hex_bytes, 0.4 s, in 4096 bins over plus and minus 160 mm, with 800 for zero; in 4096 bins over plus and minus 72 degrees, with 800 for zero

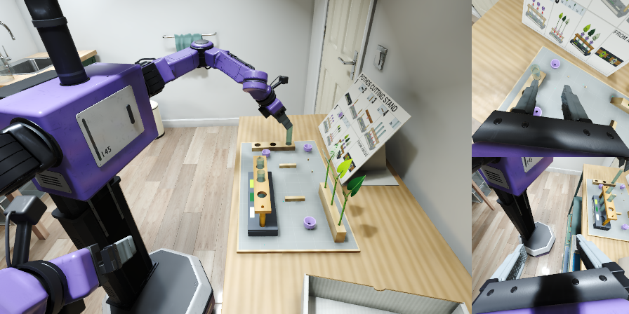R -235 343 236, -8 66 75, 95 -17 25, 94. L 155 464 876, 53 83 20, 35 1 -94, 46. Base. Camera 1449, -3 57 82, 100 6 0

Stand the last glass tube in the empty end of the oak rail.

8008008008008008000008E36AF91C84980778883F800800800
